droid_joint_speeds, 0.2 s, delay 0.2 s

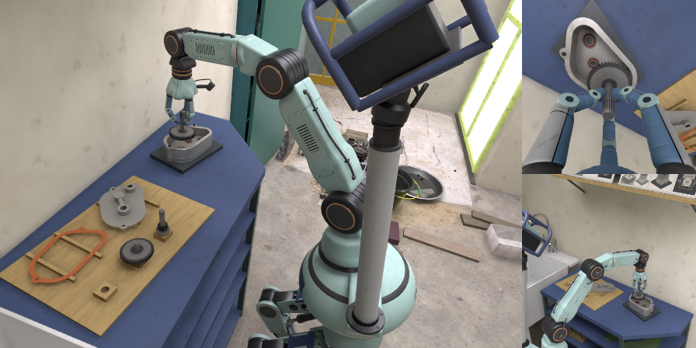R joints 24 26 63 4 80 -114, 523 -221 1009, 1 -2 -100, -1 100 -2, 9, tips 0 -13 146, 11 6 146, -11 6 146. Torso joints 153. Base. Camera 86 788 1607, 12 -80 -59, -97 -23 11

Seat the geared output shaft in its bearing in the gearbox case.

[-0.01, -0.01, 0.02, 0.00, -0.02, 0.01, 0.90, 0.000, 0.000, 0.000, 0.007, -0.010, -0.002, 0.000, 0.000, 0.000, 0.000, 0.000, 0.000, 0.00]
